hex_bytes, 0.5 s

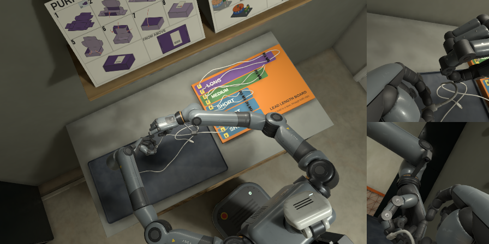R -205 1325 332, -60 73 -33, -74 -66 -12, 13, tips 17 26 108, 26 67 109, 6 44 75, -13 40 67. L -203 1366 283, 86 51 -7, 24 -50 -83, 0, tips 18 -35 108, 25 -55 109, 6 -45 63, -14 -43 56. Base. Camera 1508, -5 96 29, 100 5 0

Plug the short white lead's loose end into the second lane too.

7A596895181E837868DDA8008008008008008008008008008008008006F37D466A800800800FE67F980C80180280C7F7800800800800800800800800800
